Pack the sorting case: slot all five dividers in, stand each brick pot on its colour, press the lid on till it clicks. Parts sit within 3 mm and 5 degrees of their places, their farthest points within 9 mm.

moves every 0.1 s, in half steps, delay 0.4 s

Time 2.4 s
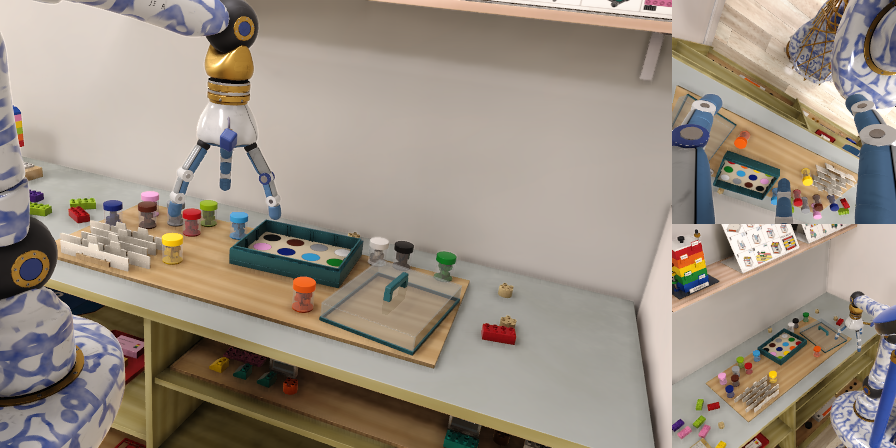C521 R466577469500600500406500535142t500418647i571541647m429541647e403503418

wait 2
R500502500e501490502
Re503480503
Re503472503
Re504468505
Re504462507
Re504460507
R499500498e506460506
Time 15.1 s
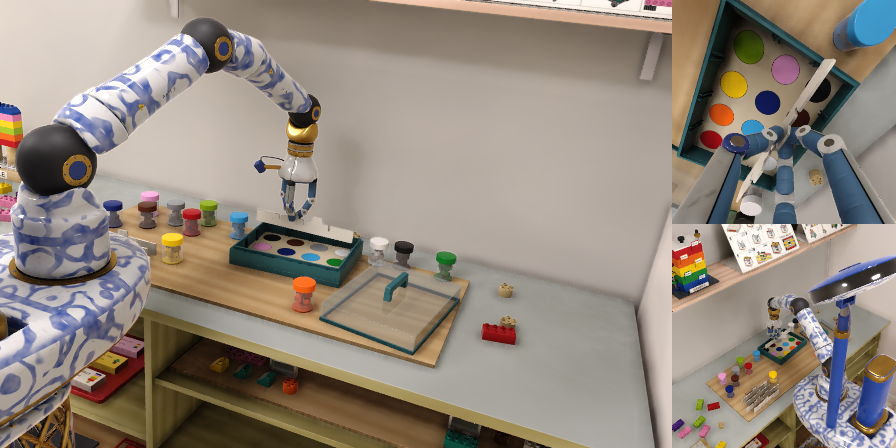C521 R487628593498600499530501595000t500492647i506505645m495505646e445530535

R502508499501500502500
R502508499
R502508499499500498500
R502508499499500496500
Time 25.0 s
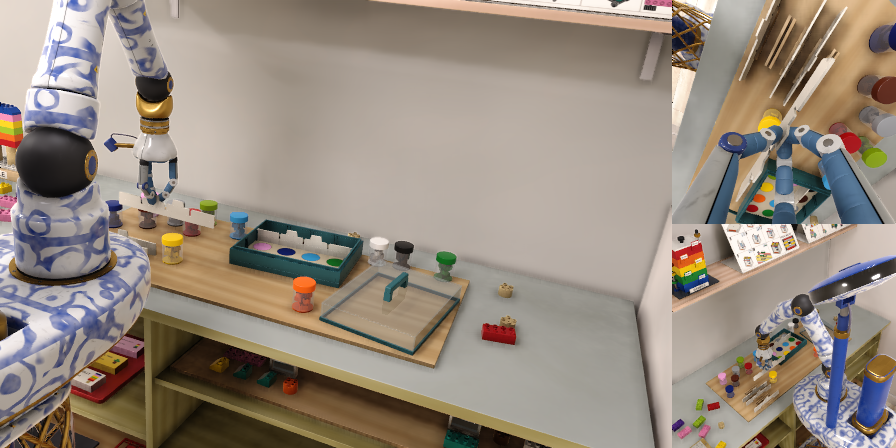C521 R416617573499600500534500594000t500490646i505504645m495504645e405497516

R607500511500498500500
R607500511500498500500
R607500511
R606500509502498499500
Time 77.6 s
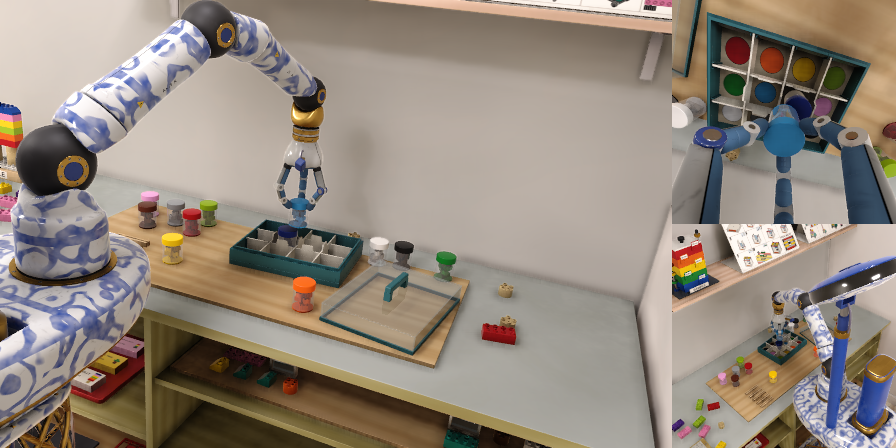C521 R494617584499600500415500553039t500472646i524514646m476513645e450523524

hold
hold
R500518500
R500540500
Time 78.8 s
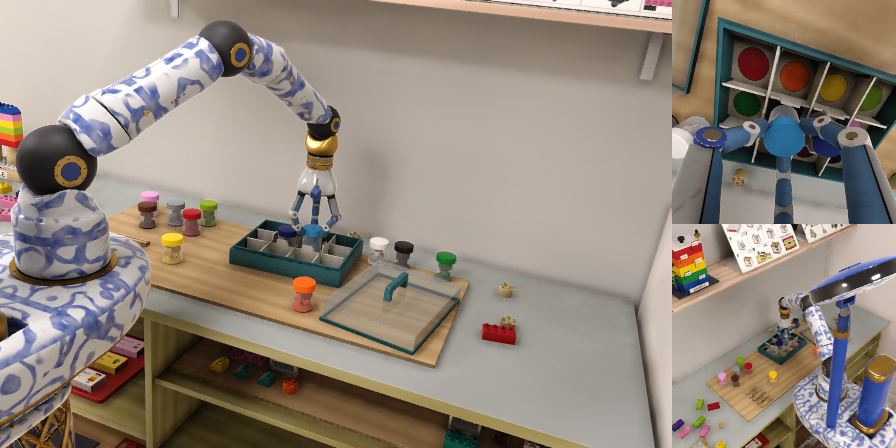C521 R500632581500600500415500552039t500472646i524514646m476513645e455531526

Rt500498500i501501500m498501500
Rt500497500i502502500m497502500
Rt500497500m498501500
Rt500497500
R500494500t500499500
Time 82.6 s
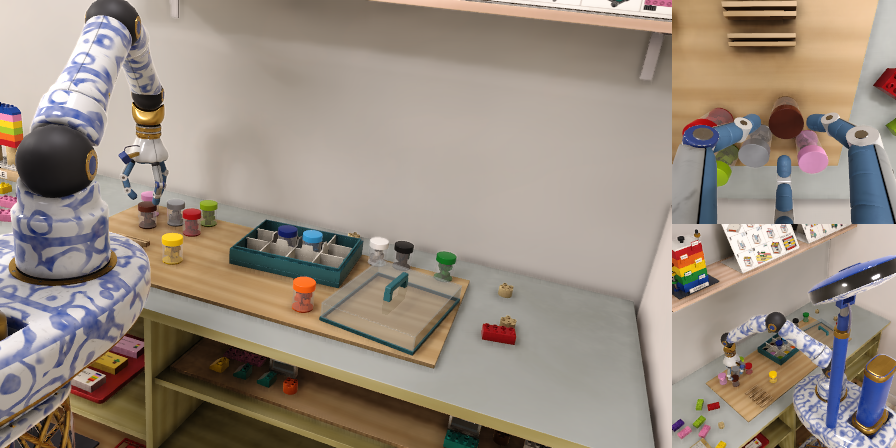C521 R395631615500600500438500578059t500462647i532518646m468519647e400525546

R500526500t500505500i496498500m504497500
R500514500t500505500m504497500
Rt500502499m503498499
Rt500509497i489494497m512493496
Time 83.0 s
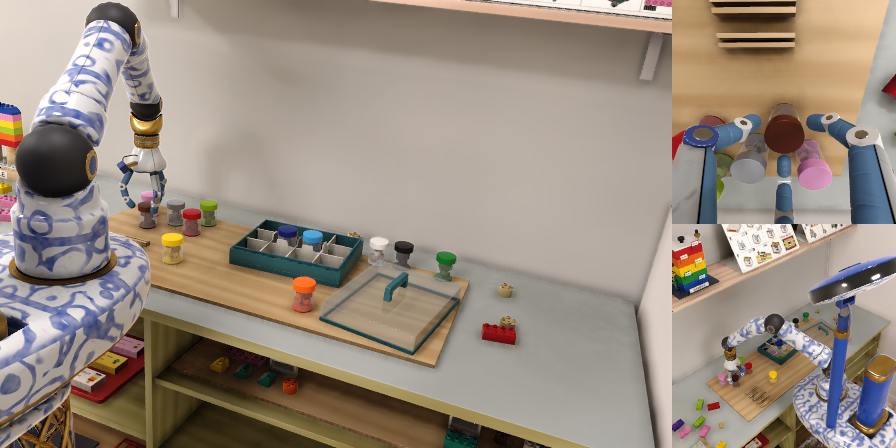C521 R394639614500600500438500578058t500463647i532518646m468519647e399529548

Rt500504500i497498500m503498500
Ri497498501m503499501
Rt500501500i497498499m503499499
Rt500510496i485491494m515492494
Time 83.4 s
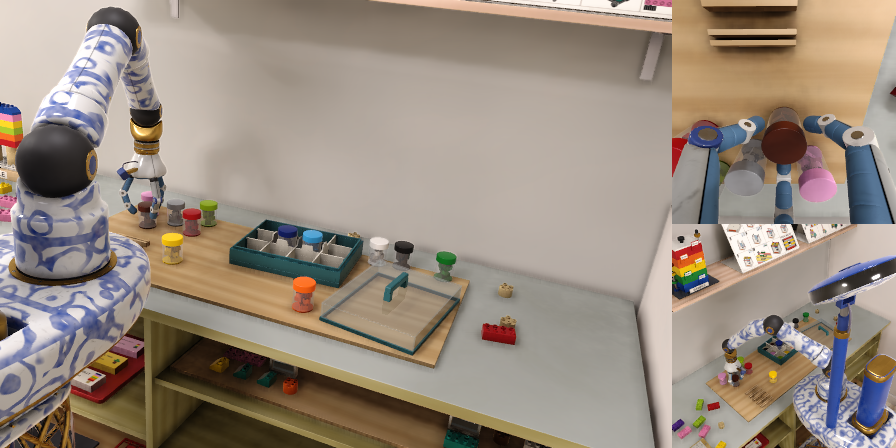C521 R394640614500600500438500578047t500468646i527516646m473515646e399530549

R500498500t500519492i475486487m524486487
R500480500t500519492i475486487
R500458500i475486487m523487488
R504430501i476487487
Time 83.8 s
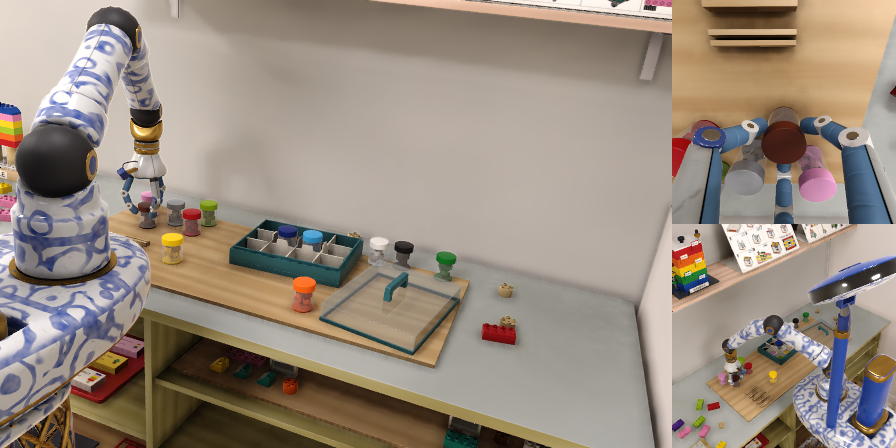C521 R394640614500600500438500578040t500471646i524514646m477513645e399530549

R512414498i477487488m522488489
R542418494t500517493i478487488m521489489
R572438489
R597466487
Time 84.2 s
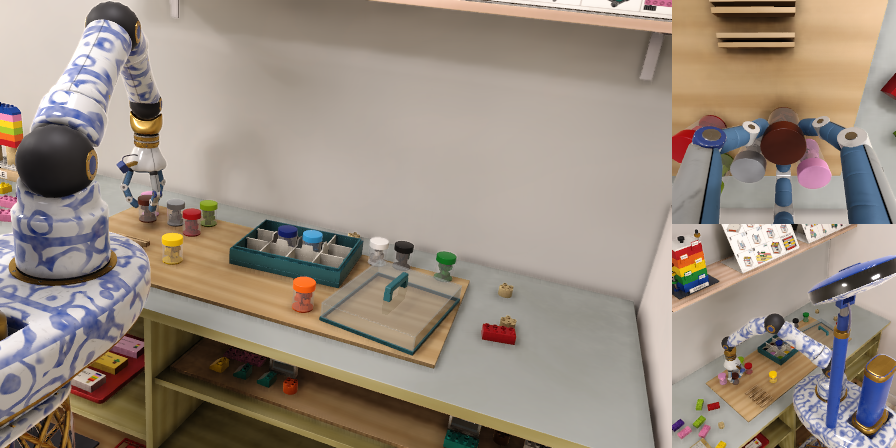C521 R394632614500600500438500578038t500472645i523513645m477512645e400526546

R606488484e543490490
R613500484
R613502484
R613502484
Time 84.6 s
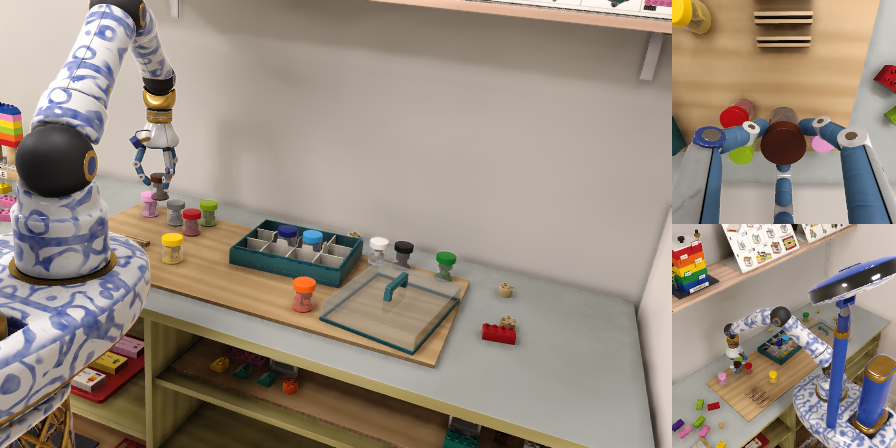C521 R408619612500600500438500578038t500472645i523513645m477512645e406518541

R611502484
R610502483
R610502483m521490490
R611500484
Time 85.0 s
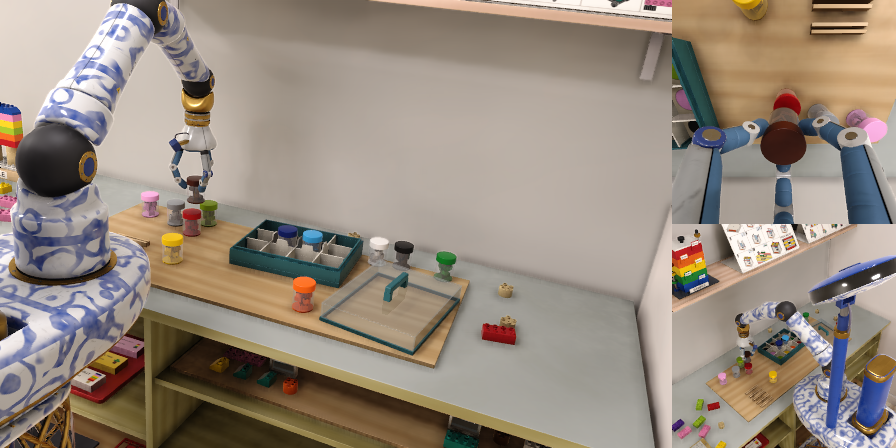C521 R431619609500600500438500578038t500472645i523513645m477512645e417518539

R613500484
R612502482
R611502484
R604502484
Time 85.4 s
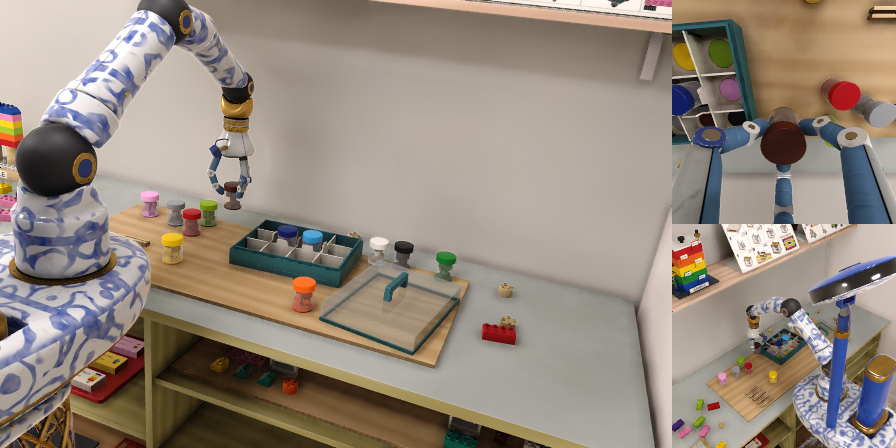C521 R455619606500600500438500578038t500472645i523513645m477513645e428521538

R594502486
R574502488
R553500493
R527500498
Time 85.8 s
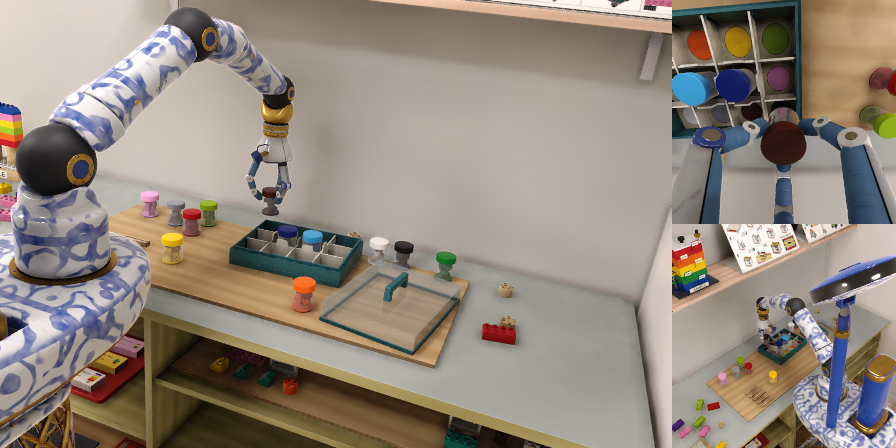C521 R478620602500600500437500578038t500472645i523513645m478513645e440528537

R508500499
Rm520490491
hold
R500502500
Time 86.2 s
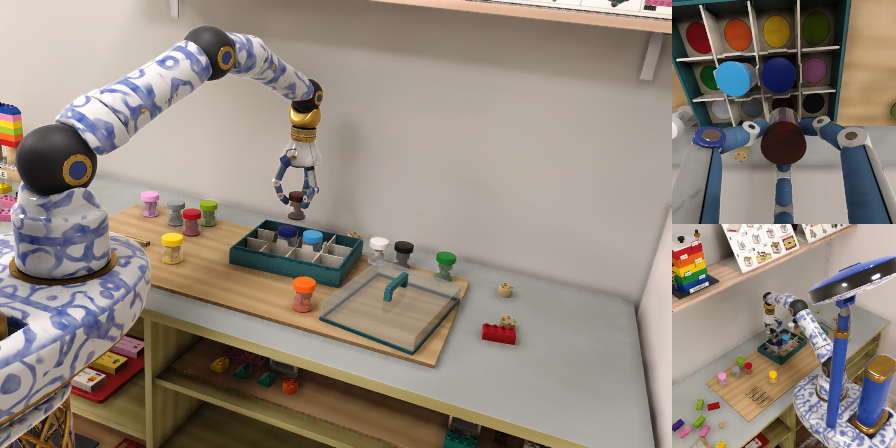C521 R490620600500600500438500578038t500472645i523513645m478513645e446534536

R498518501
R497538499
R497558499
R497566499499500498500i479487488
R497556499m519490491
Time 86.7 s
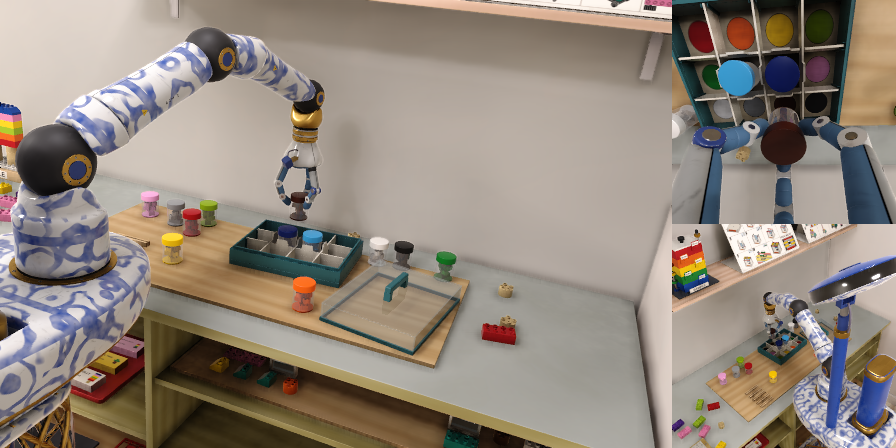C521 R490622600500600500438500578038t500472645i523513645m477513645e446534536

R497538499t500512495i484490492m515492494
R500520500t500504498i494497498m505497498
R500508500t500499500i501500500m500501500
R500502500t500499500i501501500m499501500
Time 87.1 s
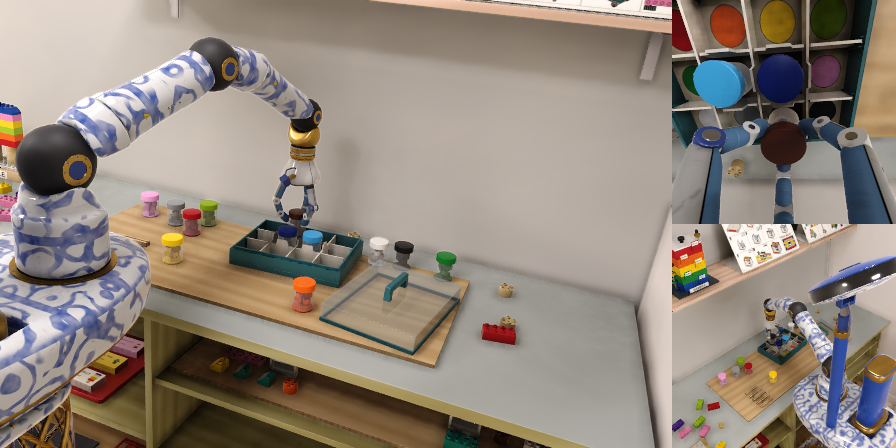C521 R489634600501600499438501578038t500472645i523513645m477513645e447539539

Rt500498500i501501500m499501500
Rt500498500i501501500m498501500
Rt500495500i504502500m495503500
Ri505503500m494504500
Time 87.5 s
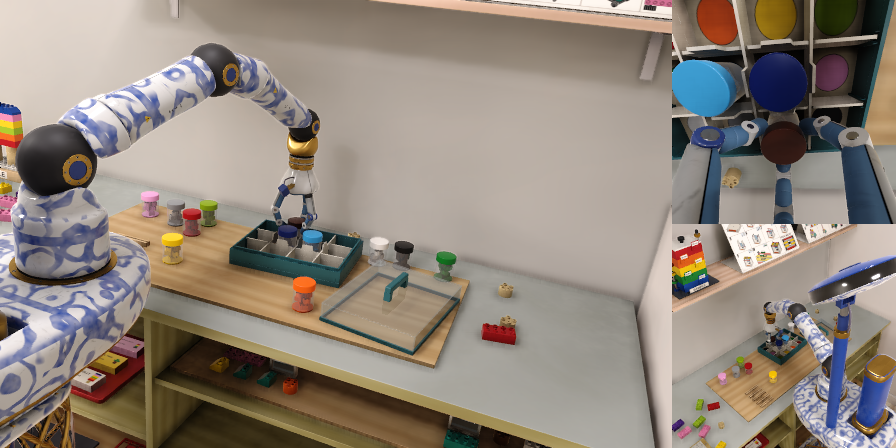C521 R489637600501600500438501578041t500470645i525514646m476514646e447541539

Rt500497501i505503501m495503501
R500498500t500498501m495503501
R500484500
R500466500m497502501
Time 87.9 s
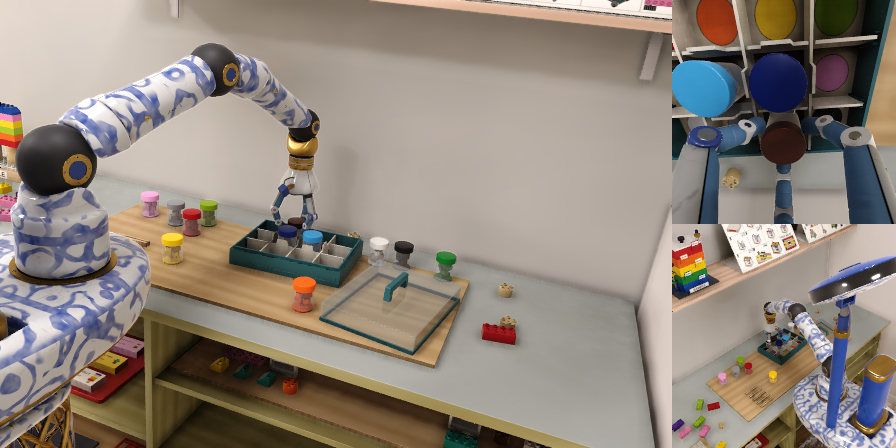C521 R489637600501600500438501578049t500466646i528516646m473515645e447541539

R496450501m500501500
R489444504t500498500i502501500m499501500
R461456515500504500500
R428476526500508500500m499500500
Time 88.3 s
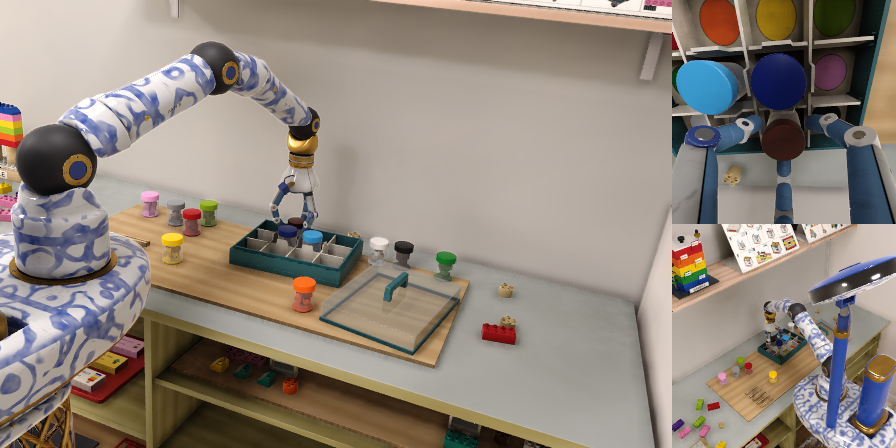C521 R489633600501600500438501578056t500464646i531518647m468518647e447539538

R405492531498510501500
R397496534499510503500
R396498535501510502500
R396500535500510500500
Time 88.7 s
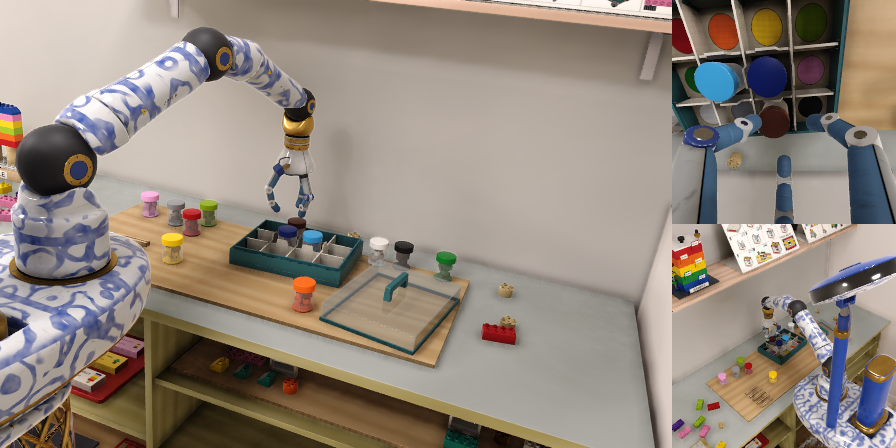C521 R481625603501600500440501580059t500463646i532519647m468519647e441532538

R396500536500512500500
R396500536500512500500e442500521
R396500536501510502500e442502521
R396498535501510502500
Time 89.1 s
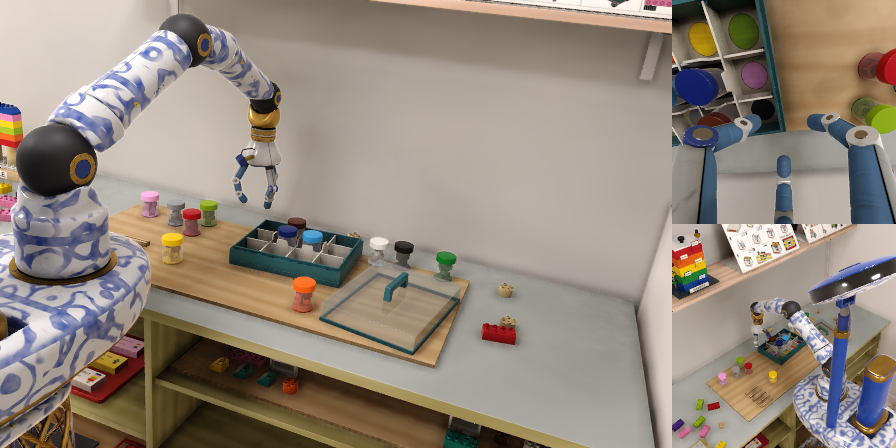C521 R459624611501600500446501584059t500463646i533519647m467519647e430529542

R398498536501510502500
R398500536500510500500
R396500536500510500500
R396502535500510500500
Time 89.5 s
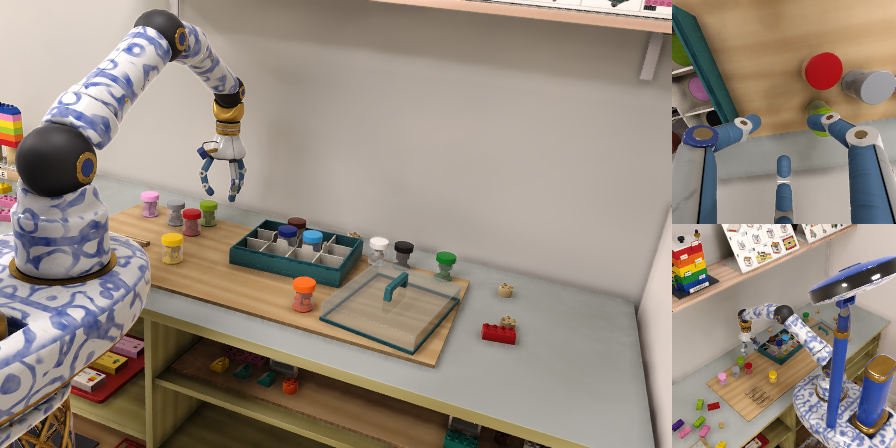C521 R437624618501600500453500588059t500463646i533519647m467519647e418529546

R398500536501510502500
R398502536501510502500
R404508534501510502500
R413516531500510500500
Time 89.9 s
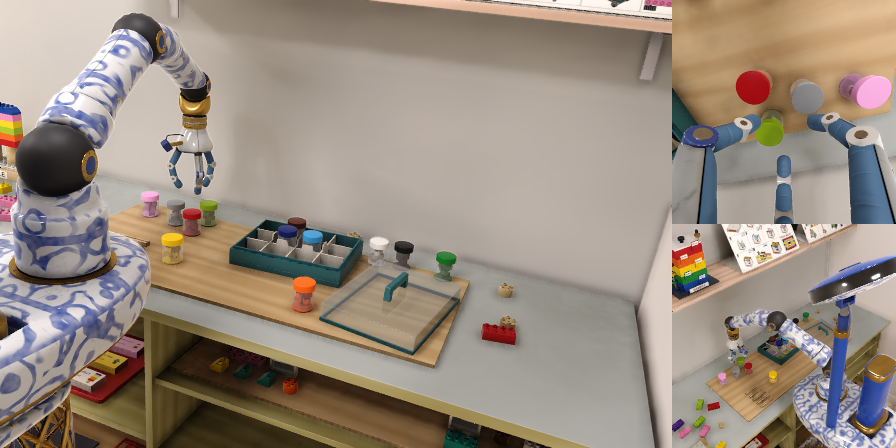C521 R415624626501600500460501592059t500463646i533519647m467519647e407533550

R442526521
R470532510
R491522503503502501500
hold
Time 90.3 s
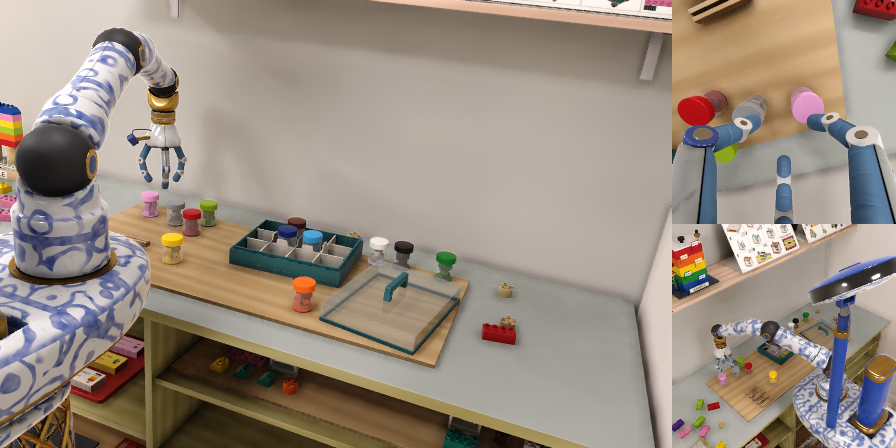C521 R395626633500600499467501594059t500463646i533519647m467519647e397543555

R502500499
hold
R500502500
R497514497
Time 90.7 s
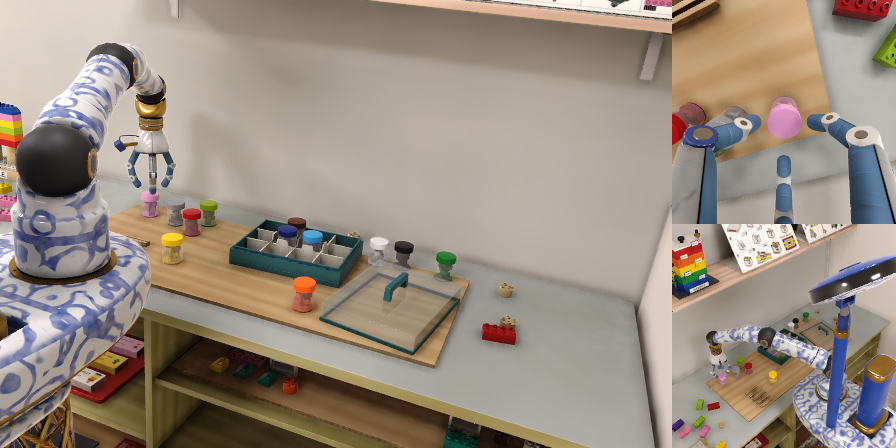C521 R391630634500600500468500595059t500463646i533519647m467519647e395547556

R494530494
R496540495
R499540498t500502500i498499500m502499500
R500528500t500505500i495497500m504498500
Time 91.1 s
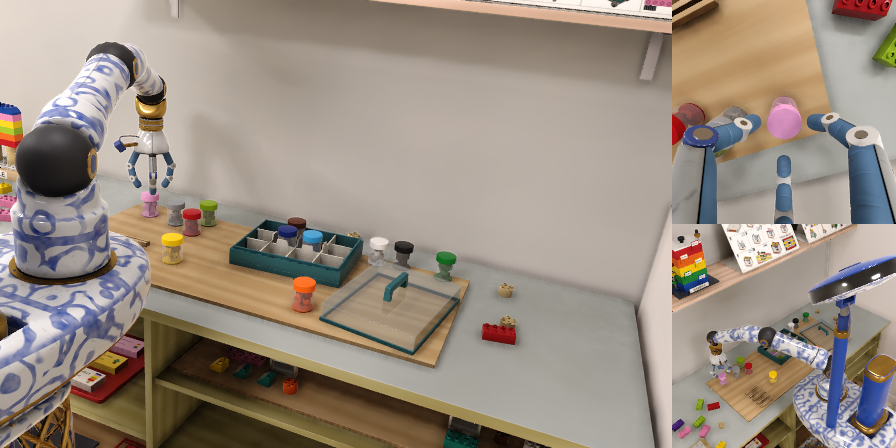C521 R391632634500600500468500595059t500463646i533519647m467519647e395547556

R500514500
Rt500502499i497498499m503498499
R502502499t500509497i489493496m512493496
Rt500503500i497498500m503498500
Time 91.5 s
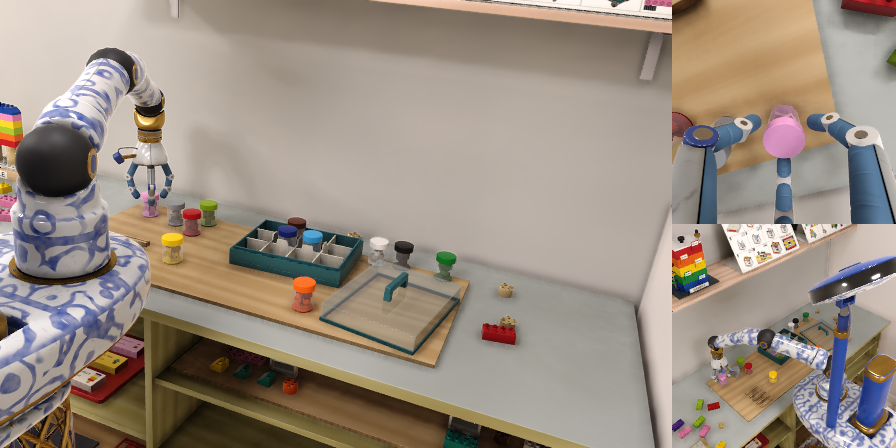C521 R390639633500600500468500595056t500464646i531518647m469518647e395550557

Rt500503501i497499501m502499501
R500498500t500501500i497499500m502499500
Rt500510496i486492494m514492494
Rt500518492i476486487m524486487
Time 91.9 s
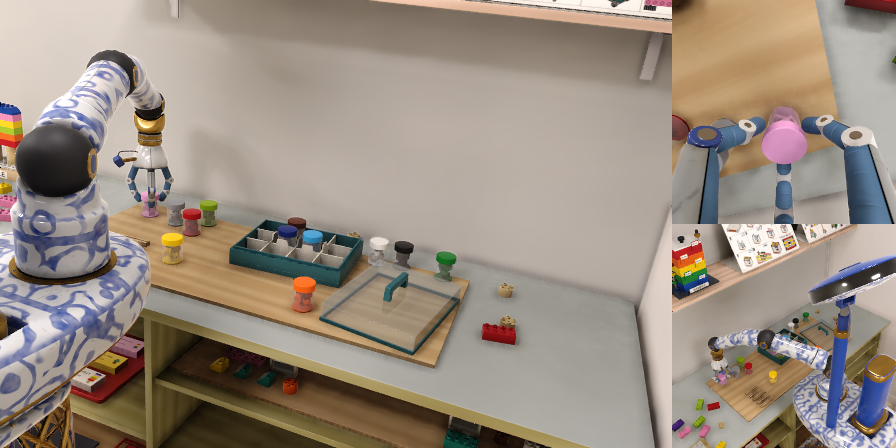C521 R390640633500600500468500595041t500471645i524514645m476514645e395550557

Rt500519492i475486486m525486486
R500498500i476486487m524486487
R500482500
R500464500
R501438497i477487487
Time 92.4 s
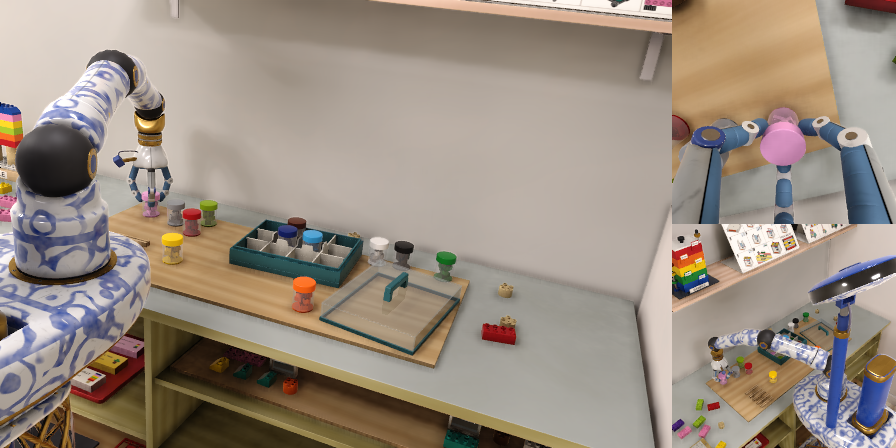C521 R390640633500600500468500595038t500472645i523513645m477513645e395550557

R505418496
R529418484
R555432469
R577458458
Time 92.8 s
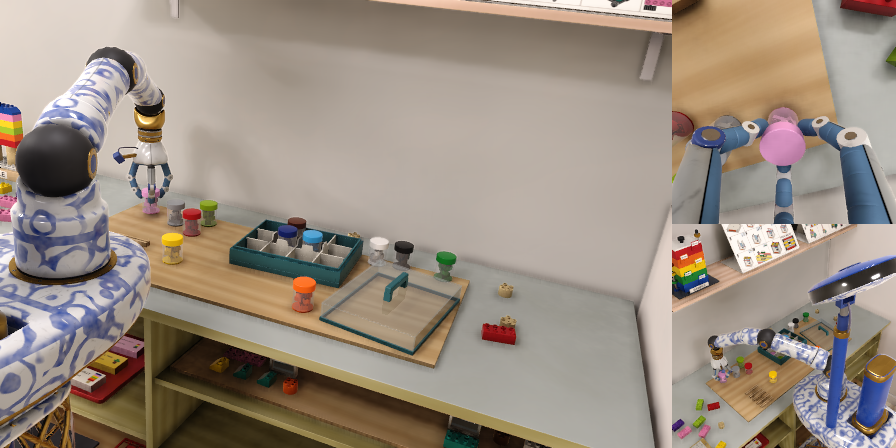C521 R390635633500600500468500595038t500472645i523513645m477513645e395546555

R587482452
R592498448
R594500448
R594500448
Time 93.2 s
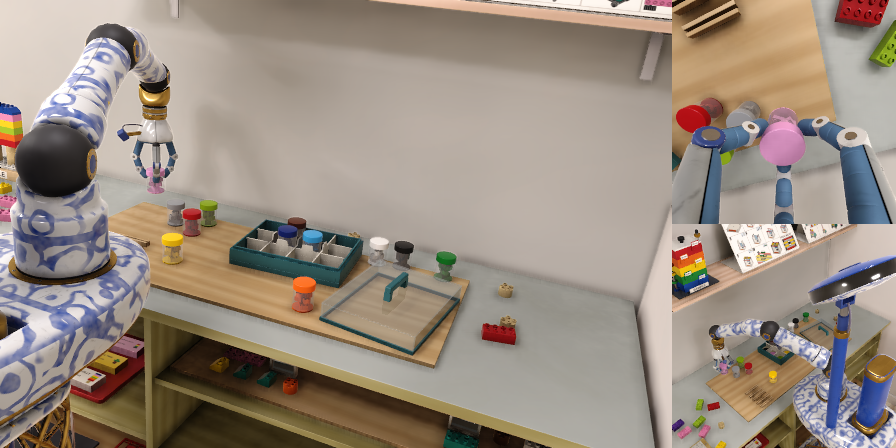C521 R398620629500600501468499595038t500472645i523513645m477513645e400532550

R594500448
R594502448
R594502448
R594500448m522486488e537484477
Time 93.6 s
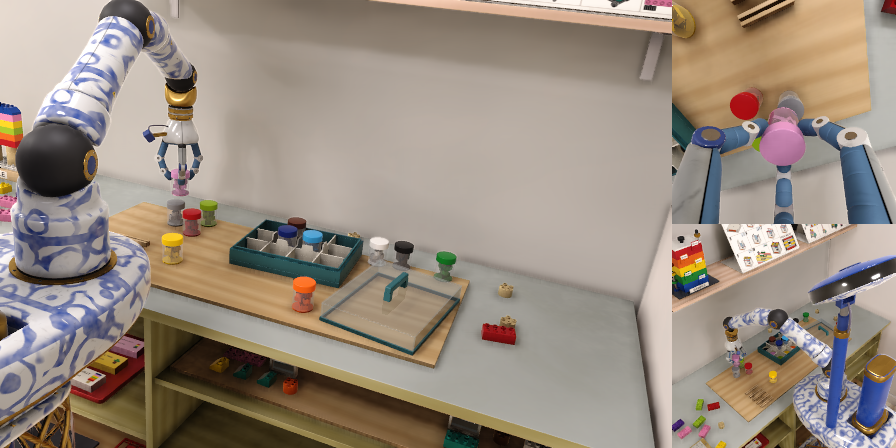C521 R418619619500600501468499595038t500472645i523513645m477513645e410522544

R594500448
R592500448
R592502448
R587502452
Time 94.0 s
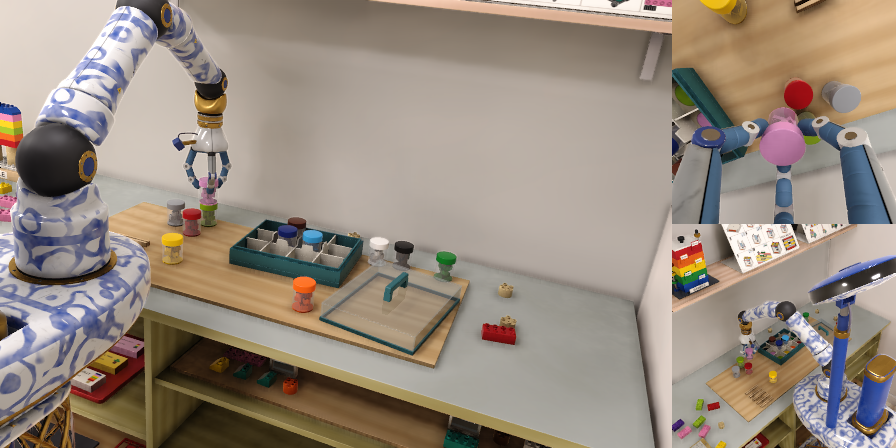C521 R438620608500600500468499595038t500472645i523513645m477513645e419518538

R580500457
R563500467
R544500475
R523500488
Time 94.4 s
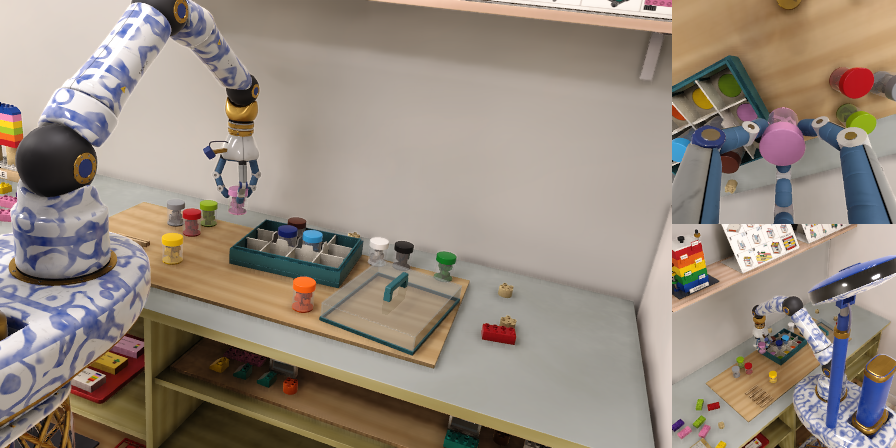C521 R458620597500600500468500595037t500472645i522513645m477513645e428516533

hold
hold
hold
R500512500
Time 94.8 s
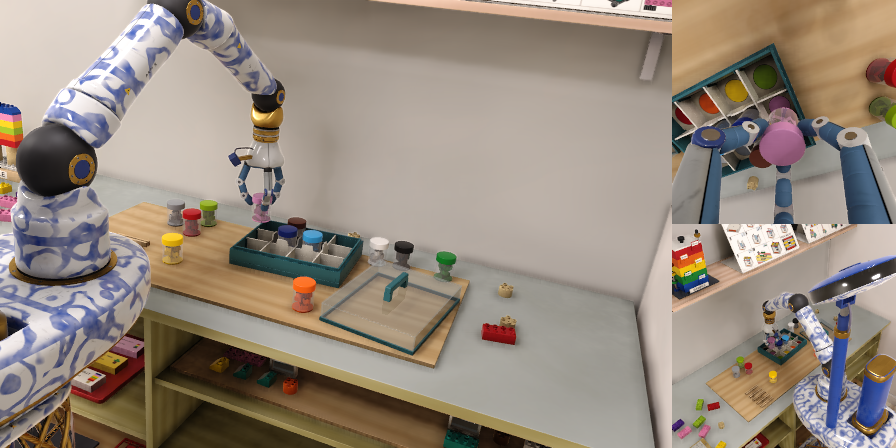C521 R470620590500600500468500595037t500472645i522513645m477513645e433516531

R500526500t500519492i478486488
R498544501497500499500
R498554501
R498554501497500499500
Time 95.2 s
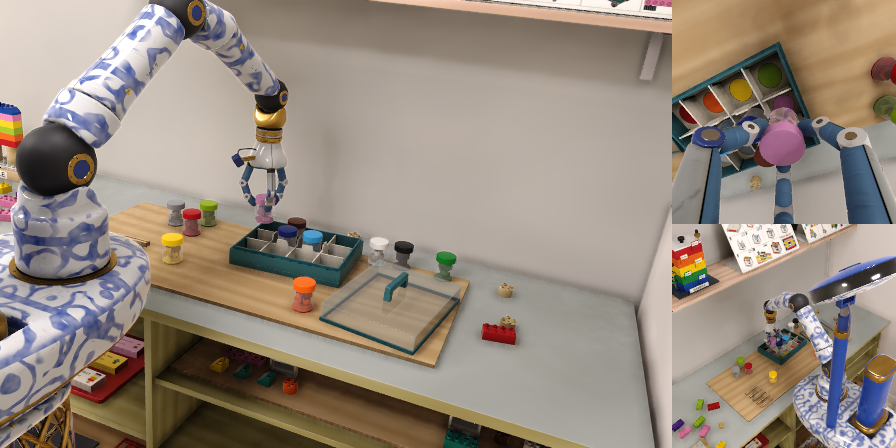C521 R470620590500600500468500595037t500472645i522513645m477513645e433516531

R498548501
R498536501
R500524500t500514494i483489491m517489492
R500512500t500505499i494496498m506496498
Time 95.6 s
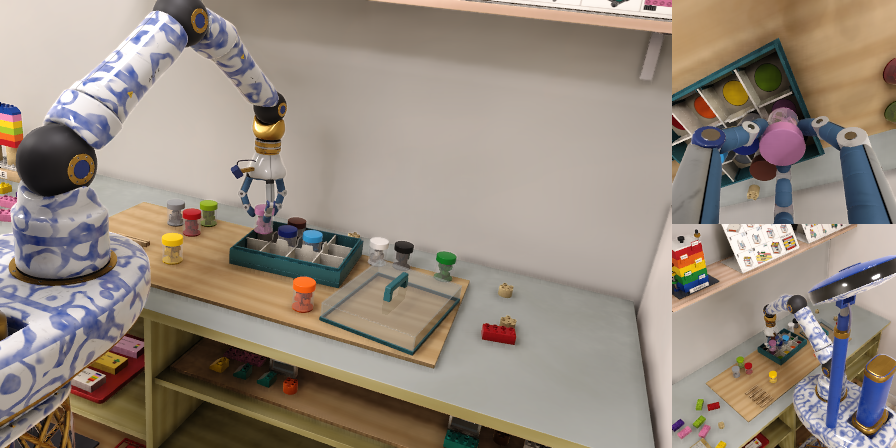C521 R470630590501600499468501595037t500472645i523512645m477513645e434522535

R500506500t500499500i501500500m499500500
Rt500499500i501501500m499501500
Rt500499500i501501500m499501500
Rt500498500i502501500m498501500
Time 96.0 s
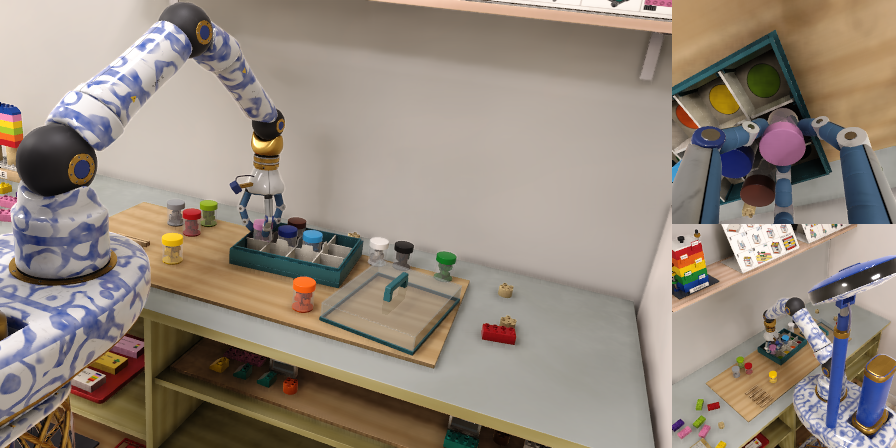C521 R470637590501600498468502595038t500472645i523512645m477513645e435525537

Rt500496500i503502500m497502500
Ri504503501
Rt500499500i505503501
R500496500t500501500i505503501
R500482500i505503501
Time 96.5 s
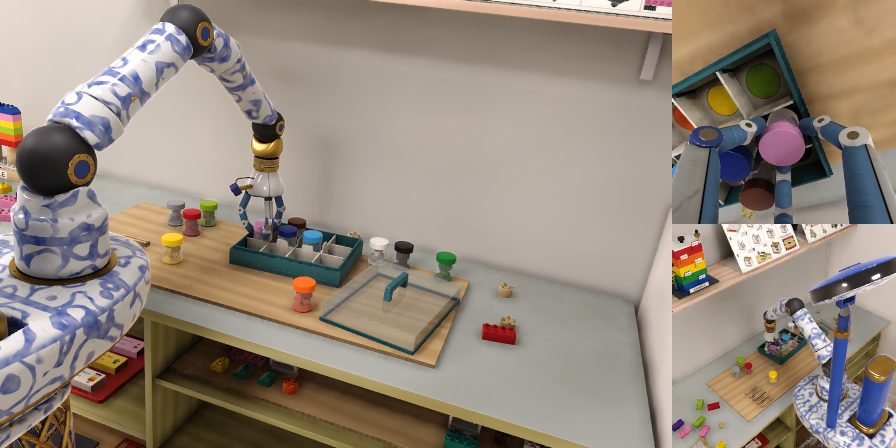C521 R470637590501600498468502595044t500468646i524513645m474514645e435525537

R500464500i504503501
R497450499t500499500m498501500
R490448495500502500500t500497501i503502501m497502501
R465458482500508500500t500496501m496503501
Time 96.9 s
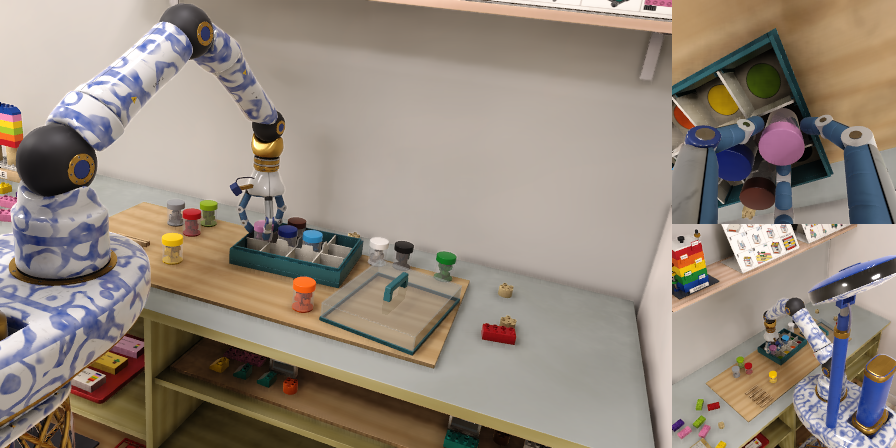C521 R470636591501600498468502595049t500467646i528516645m472516645e435524537

R437472468500516500500
R415486461500522500500i501501500
R407494455500524500500t500499500
R405498454500524500500
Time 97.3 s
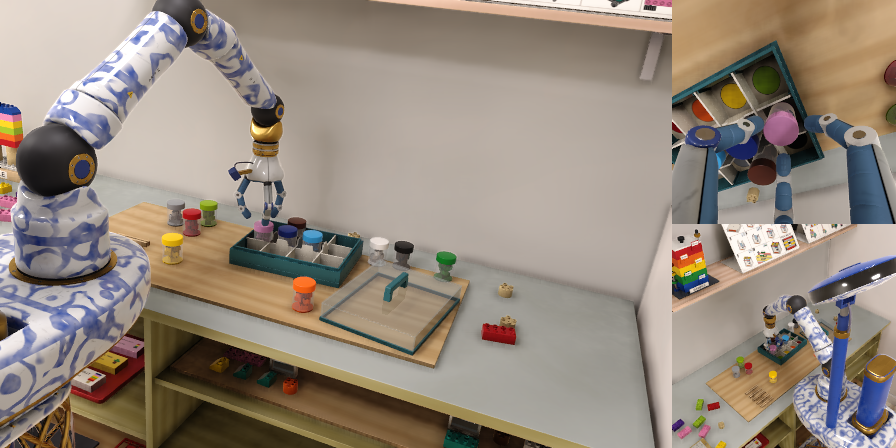C521 R467626589501600499471502596055t500465646i531518646m470517646e431517533

R405498454501526502500
R405500454499526503500
R407502455499524503500
R414510457500522500500
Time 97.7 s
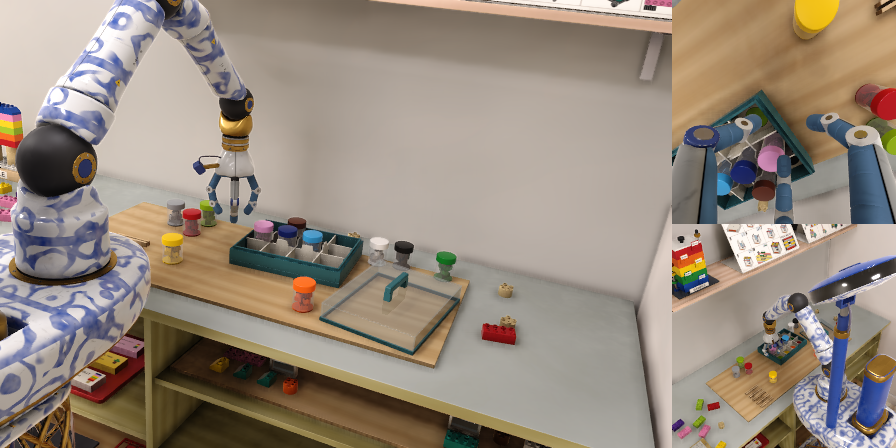C521 R448624580501600500487501599058t500463647i532518646m468518646e420507527

R427518463500518500500
R455526477499512503500
R478528490499506503500
R492520496
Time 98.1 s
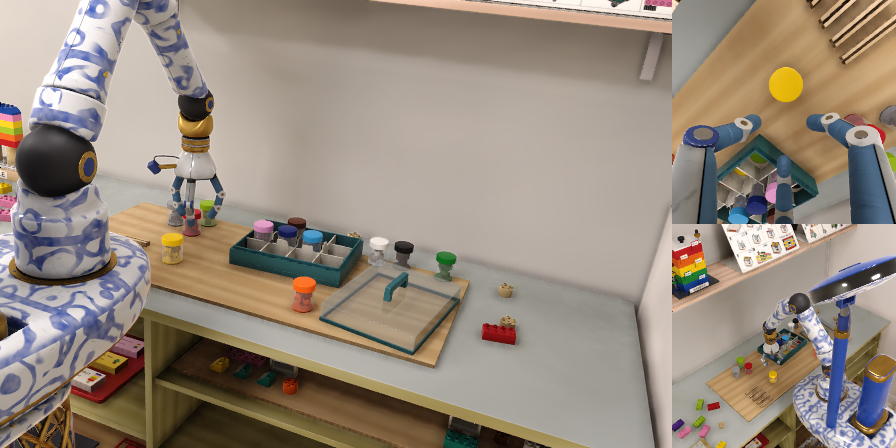C521 R428625571501600500505500600058t500463647i532518646m468518646e410501521

hold
hold
hold
hold
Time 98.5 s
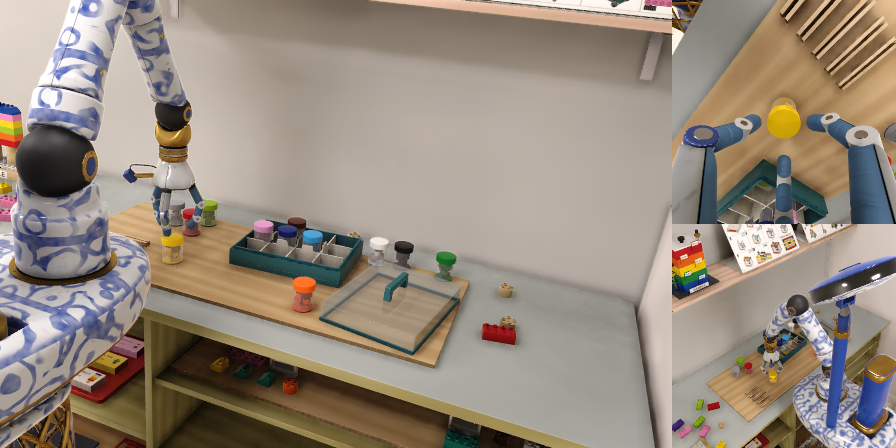C521 R422631568500600500511500599058t500463647i532518646m468518646e407502523

R502502499
R502518499
R502536499
R500544500
R500540500t500503500i498499500m502499500
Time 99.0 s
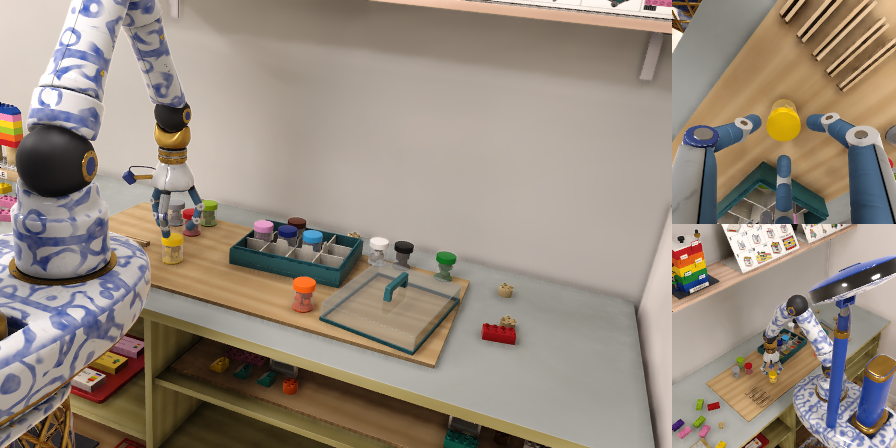C521 R422631568500600500511500599058t500463647i532518646m468518646e408502523

R500526500t500505500i496498500m504498500
R500514500
Ri497498499
Rt500509497i488493496m512493496
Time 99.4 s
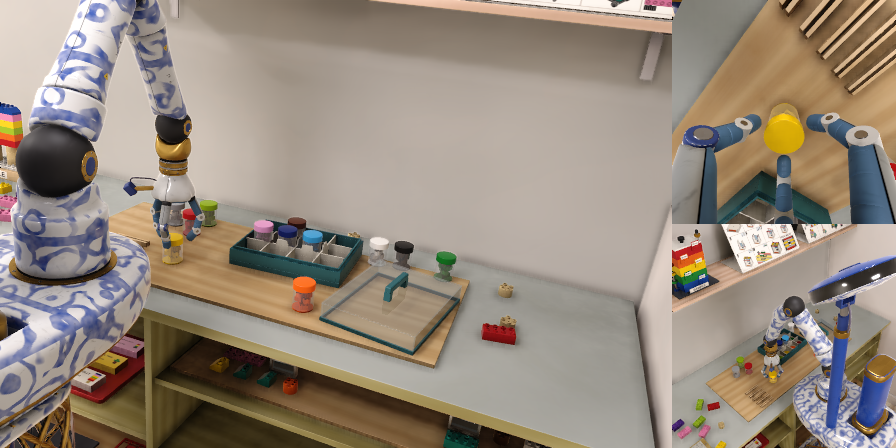C521 R422639568500600500511500599058t500463647i532518646m468518646e409506529

Rt500503500i497498500m503498500
Rt500504500i498499501m503498501
Rt500503500i497498500m503498500
Rt500512496i485491494m515491494
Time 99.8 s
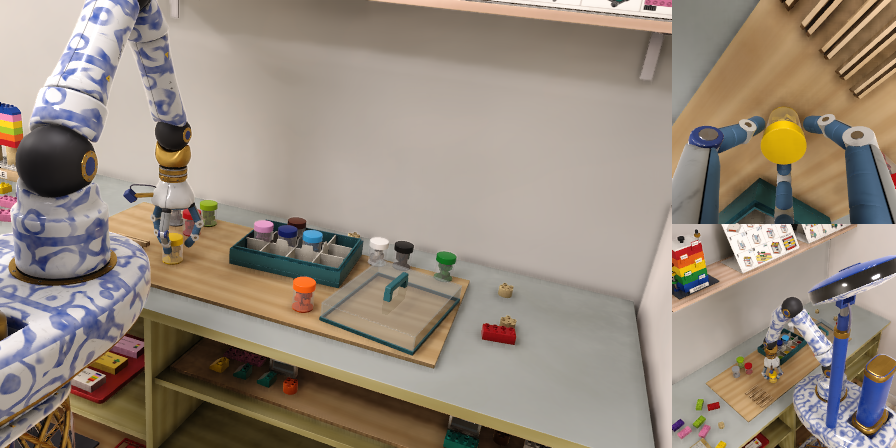C521 R422641568500600500511500599046t500469646i527515645m473516646e409507530

R500498500t500519491i475486486m525486486
R500482500t500518492i477487487m523487487
R502460499t500516493i479488489m521488489
R502432499i480489490
R509416501
